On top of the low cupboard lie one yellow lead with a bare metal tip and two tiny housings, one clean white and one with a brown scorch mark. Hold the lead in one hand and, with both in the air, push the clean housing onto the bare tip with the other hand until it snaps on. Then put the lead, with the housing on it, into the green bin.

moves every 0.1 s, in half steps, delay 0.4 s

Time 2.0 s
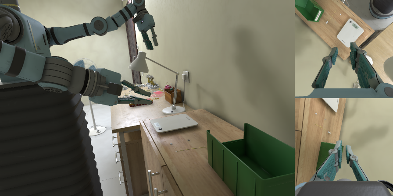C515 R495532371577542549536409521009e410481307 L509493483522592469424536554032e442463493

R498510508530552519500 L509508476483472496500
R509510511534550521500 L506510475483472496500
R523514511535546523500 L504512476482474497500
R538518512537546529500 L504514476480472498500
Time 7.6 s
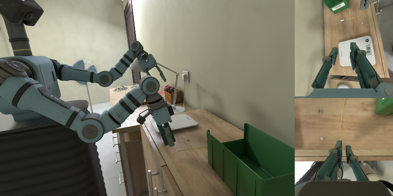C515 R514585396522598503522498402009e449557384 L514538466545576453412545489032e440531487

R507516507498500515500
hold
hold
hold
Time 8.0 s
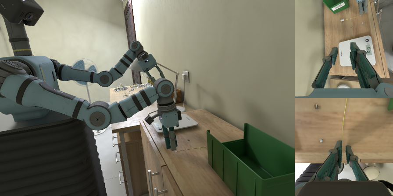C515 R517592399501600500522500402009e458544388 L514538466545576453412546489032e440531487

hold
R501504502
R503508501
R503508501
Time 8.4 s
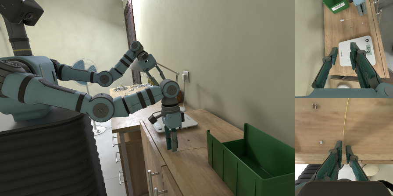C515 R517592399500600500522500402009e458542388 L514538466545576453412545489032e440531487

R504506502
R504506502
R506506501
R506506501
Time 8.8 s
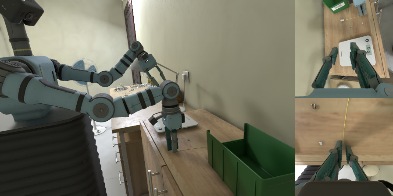C515 R518593399500600500522500402009e459542388 L514538466545576453412545489032e440531487

R503506501
R503506501
R500500500
hold
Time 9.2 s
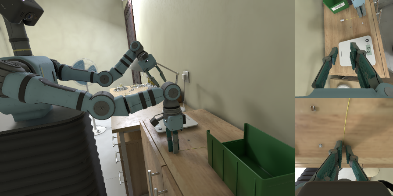C515 R519595399500600500522500402009e459540389 L514538466545576453412545489032e440531487

hold
hold
hold
hold
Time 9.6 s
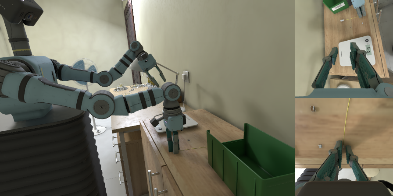C515 R519595400500600500522500402009e459540389 L514538466545576453412545489032e440531487

R499504498
R499508498
hold
R500510500
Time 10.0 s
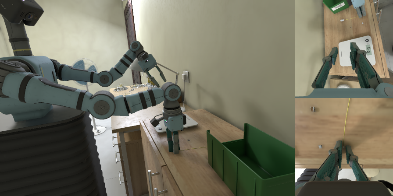C515 R519595400500600500522500402009e459540389 L514538466545576453412545489032e440531487

hold
hold
R500510500498500501495
R499510498498500501495
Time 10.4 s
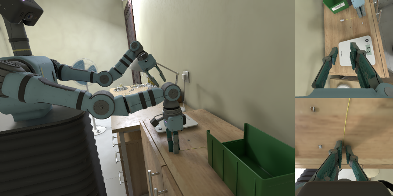C515 R519595400500600500522500402009e460539389 L513538466545576453412546489032e440531487

R499508498
hold
hold
hold
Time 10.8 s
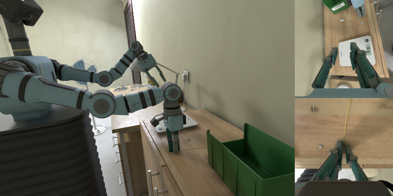C515 R519595400500600500522500402001e460539389 L513538467545576453412546489032e440531487

hold
R495506496500502500500
R487504494
R476504491
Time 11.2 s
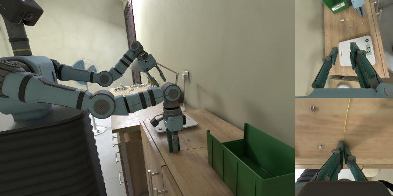C515 R519595400500600500522500402000e460539389 L513538466545576453412546489032e440531487

R466504491
R459504490
R457504491
R460504492500500500500
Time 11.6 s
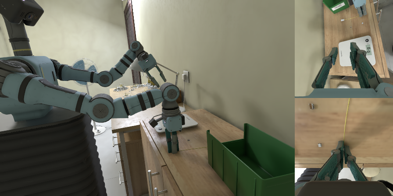C515 R516595399501600500521500402001e457545388 L514539466545576453412545489032e440531487

R464504492501500494500
R474502493503500489500
R477502493502500485500
R472504494504500483500
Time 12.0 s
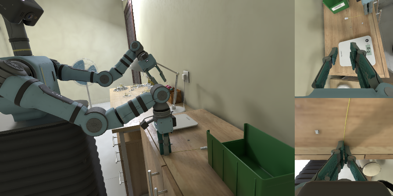C515 R507595397502600501521500402001e450556386 L514538466545576453412545489032e440531487

R466506491504500483500
R460504489504500483500
R461502491505500485500
R470502493502500492500
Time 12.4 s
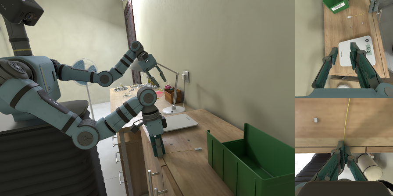C515 R502596396514599503521500402001e441565383 L514538466545576453412545489032e440531487

R480502494501500497500
R489502497
hold
hold
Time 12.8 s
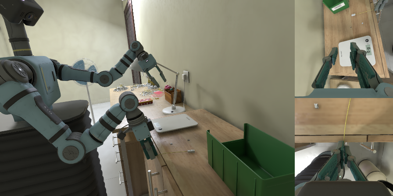C515 R493596394526596506521500402000e430573378 L514538466545576453412545489032e440531487

hold
R500500500500500500507
hold
hold
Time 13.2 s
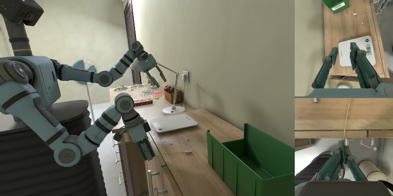C515 R493596393526596506521500402000e429574378 L514538466545576453412545489032e440531487

hold
hold
hold
R500500500499500498500
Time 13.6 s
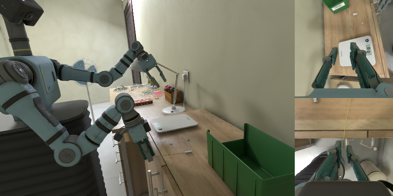C515 R493596393526596506521500402013e429574378 L514538466545576453412545489032e440531487

R501504502500500496500
R501504502501500494500
hold
hold
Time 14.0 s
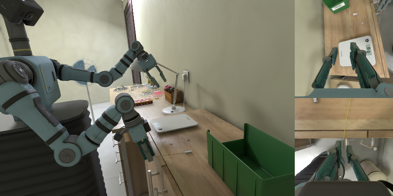C515 R493596393526596506521500402013e429574378 L514538466545576453412545489032e440531487

hold
R500500500500500500487
hold
hold
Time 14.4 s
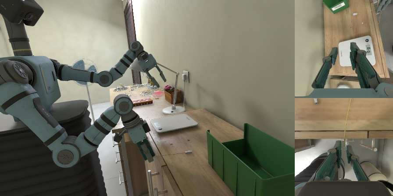C515 R493597394529596506521500402013e427574378 L514538466545576453412545489032e440531487

hold
hold
hold
hold
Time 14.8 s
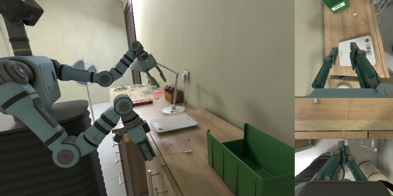C515 R493597394529596506521500402001e427574378 L514538466545576453412545489032e440531487

hold
R508490497501500497500 L500498500
R519480493502500492500 L499494498502502499500
R530464488503500486500 L499492498
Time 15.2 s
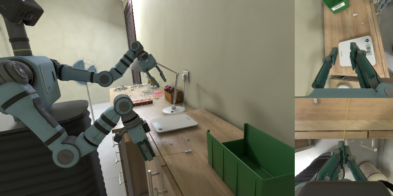C515 R493597394529596506521500402001e427574378 L514538466545576453412545489032e440531487

R542448488503498482500 L499492498502504496500
R548440498503488479500 L497490499502504496500
R548442513503480479500 L497490499502504499500
R543450527503472482500 L499490498502504499500
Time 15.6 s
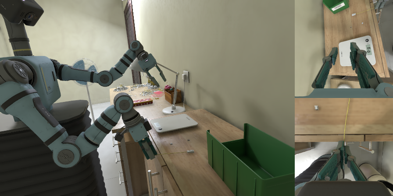C515 R498591392536593508521500402001e430573375 L514537466545576453412546490032e440530487

R533458538502466485500 L499492498503504498500
R527464544502464485500 L499492498
R524468546503464486500 L498490497502502496500
R521470546503464486500 L496490498502504496500
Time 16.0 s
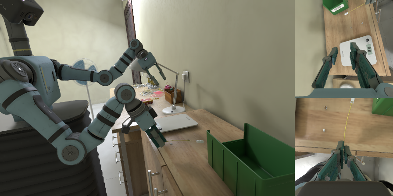C515 R508579395546587516537498407001e437568374 L513535466545576453413548494032e441529487

R518472548500464486500 L497492499
R516472549500466486500 L499492498502504499500
R515472547502466485500 L499490498503504498500
R513466548501466483500 L497490499502504496500
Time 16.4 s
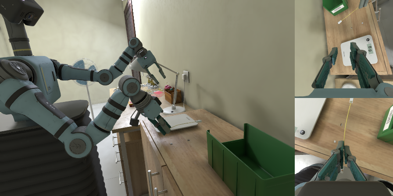C515 R513572405548582530561494421001e442565376 L513533465546576454413550497032e441528486

R511460548501466483500 L497490499502504496500
R511458548501466483500 L499492498
R510458550503466482500 L498492497502504499500
R509460549502468480500 L497492499503504498500
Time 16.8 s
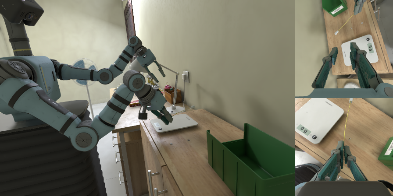C515 R517566415548578541576487436001e445561381 L513532465546576454414552500032e441527486

R508462547502468480500 L497490499503504498500
R507466545503470479500 L499492498
R506466548504470476500 L499492498502502499500
R505468549504470476500 L499494498501502497500
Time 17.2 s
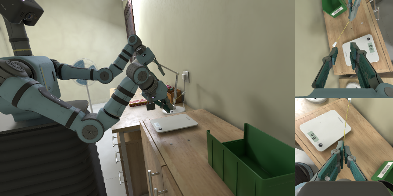C515 R519557425546571553587476457001e449557385 L512530465546576454415553503032e441526486

R502470546502470477500
R501472544501472476500 L504506495
R499476540502476477500 L510516489
R498484532504482483500 L514526484
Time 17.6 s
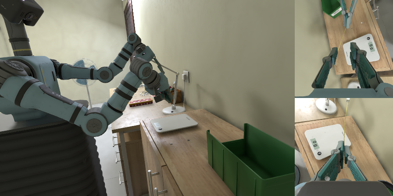C515 R521550435543563564590462477001e452553389 L512528464546576454416554505032e442525486

R500490519503488489500 L517532482502500499500
R499496510501494494500 L521532480
L520532478500500500500
L514526484
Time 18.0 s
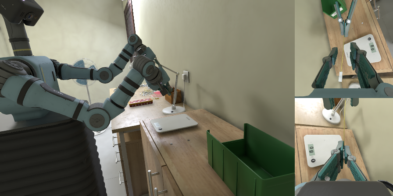C515 R521545444540556573585448492001e453551392 L514532462546576454416554505032e441526484

L510518489
hold
hold
hold
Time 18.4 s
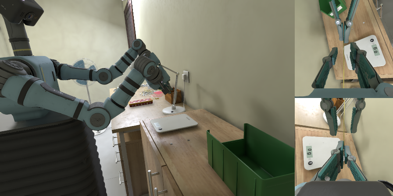C515 R521544445540554574584446494001e453551392 L518539458545576454416554506032e441527481

R502502499509496499500 L500500500
R503504498515490498500
R503506498518488498500
R502506499518490498500
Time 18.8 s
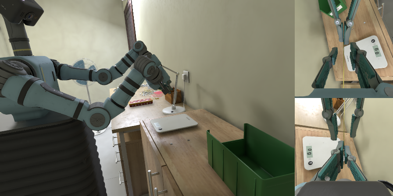C515 R521544445539554575584446494001e453551392 L519539458546576454416554506032e441527481

R502504499512494500500
R500500500504498500500
hold
hold
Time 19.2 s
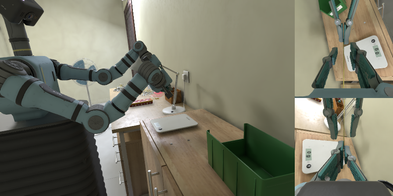C515 R522546445534543584584446494001e452552387 L519540458546576454416554506032e441527481

hold
hold
L500500500500500500468
hold
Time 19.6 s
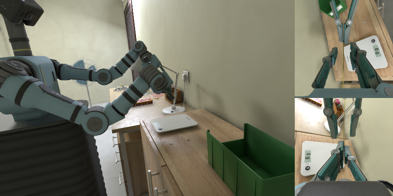C515 R522545445533543584584446494001e452552386 L519540458546576454416554506032e441527481

hold
hold
hold
hold
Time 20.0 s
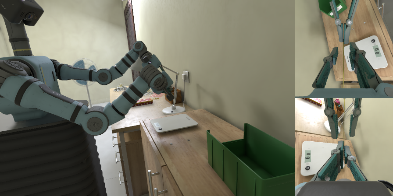C515 R522545445533543584584446494001e452552386 L519540458546576454416554506015e441527481

hold
hold
R500500500500500500510
hold
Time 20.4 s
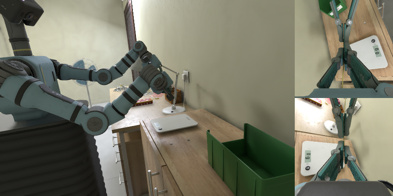C515 R522545445533543584584446494001e452552386 L519540458546576454416554506000e441527481

hold
hold
hold
hold
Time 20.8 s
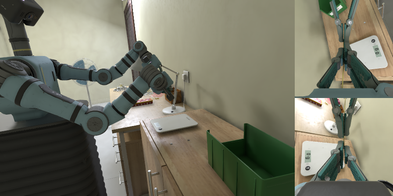C515 R522546445533543584584446494016e452552386 L519540458546576454416554506000e441527481

R506512480
R511524460499502503500
R508528464493510516500
R501530476487520532500
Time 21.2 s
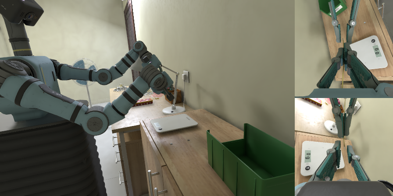C515 R522546445533543584584446494016e452552386 L519540458546576454416554506000e441527481

R498532485485526540500
R496532486485528540500
R496536482482532539500
R493540478483534537500
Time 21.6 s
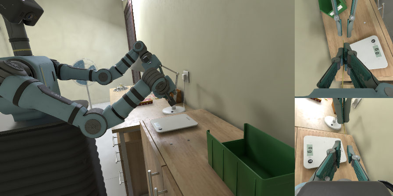C515 R523552438534551579589457490016e453553383 L519540457546576454416554506000e441527481

R492542476484536536500
R491544475484538536500
R490544473484538531500
R489546471483540529500
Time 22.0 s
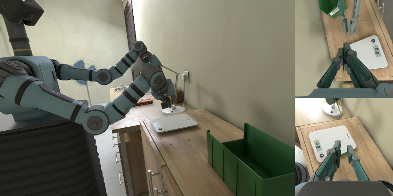C515 R522561433533571562593485468016e453551386 L519540458546576454416554506000e441527481

R487542471483542529500
R487536471485542528500
R485532469484544524500
R485530469483544522500
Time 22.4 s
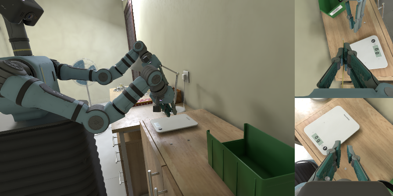C515 R521570428531583547584499446016e452552390 L519540458546576454416554506000e441527481

R484532470483544522500
R484534470483546522500
R485530472482544521500
R484526475480540522500
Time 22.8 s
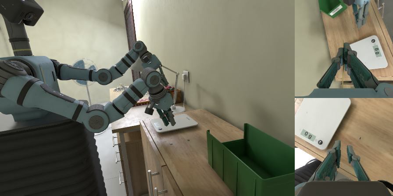C515 R518577421527592528561506421016e451553393 L519540458546576454416554506000e441527481

R489528483483528525500
R496532493486514527500
R498532497492504521500
R499526498496500512500
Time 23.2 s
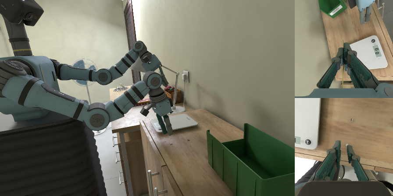C515 R514584414516598508531503405016e451551396 L519540458546576454416554506000e441527481

R500514500
hold
hold
hold
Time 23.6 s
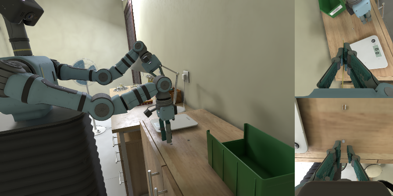C515 R514591413500600500524500403016e456543397 L519540458546576454416554506000e441527481

hold
R507508503
R512516504
R508514505
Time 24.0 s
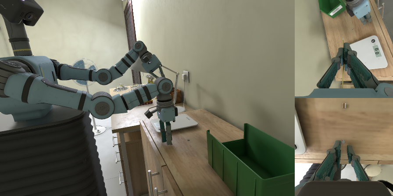C515 R514592413500600500524500403016e456543397 L519540458546576454416554506000e441527481

R504508502500500500500
R500506500
R500504500
R500504500
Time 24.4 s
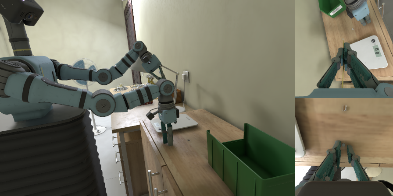C515 R515594414500600500525500403016e457540398 L519540458546576454416554506000e441527481

hold
hold
R500504500500500500492
R500504500500500500492 L500500500
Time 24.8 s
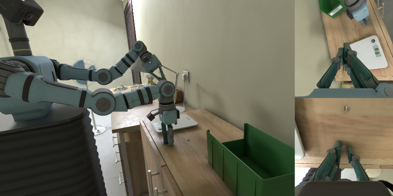C515 R515595414500600500525500403016e458539398 L519539458546576454416554506000e441527481

R500504500500500500492
R499502498500500500492
hold
hold
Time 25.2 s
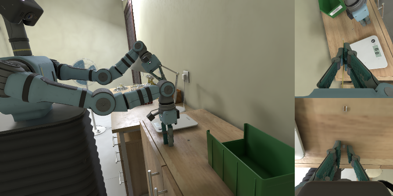C515 R515595414500600500525500403007e458540398 L519539458546576454416554506000e441527481

hold
R500502500
hold
hold
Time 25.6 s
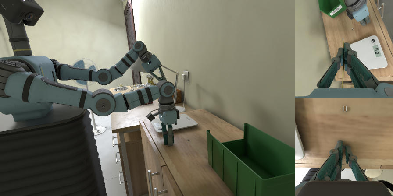C515 R515595414500600500525500403006e457540398 L519540458546576454416554506000e441527481

R503478501502500492500
R504452502506498482500
R503434505509490476500
R502430511511478472500
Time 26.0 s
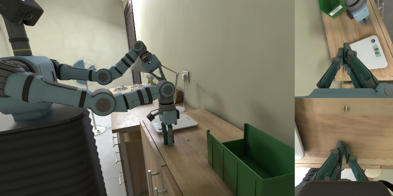C515 R515595414501600500524500403006e457540398 L519540458546576454416554506000e441527481

R505436516509466473500
R510450520508460479500
R513460525506456480500
R515464524502454477500
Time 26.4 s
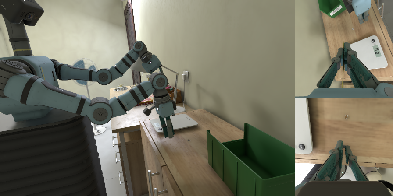C515 R516580416521597509536501407006e452550397 L519540458546576454416554506000e441527481

R513462525502456477500
R511458526502456477500
R510456524501456476500
R509450522500456474500
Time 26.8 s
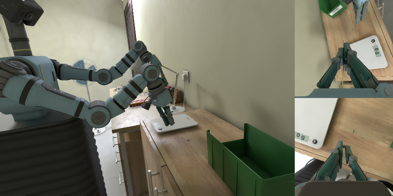C515 R519571421532592521565495424006e452550396 L519540458546576454416554506000e441527481

R509450522499458472500
R508454524499460472500
R505458523498458471500
R502462522497460469500
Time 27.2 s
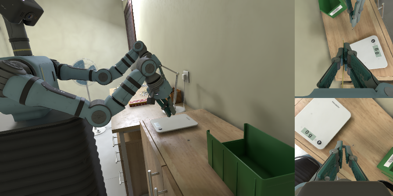C515 R521561426540586533584481449006e453549396 L519540458546576454416554506000e441527481

R502466522497462469500
R499470522496464472500
R496472528497472476500
R494476536498482485500
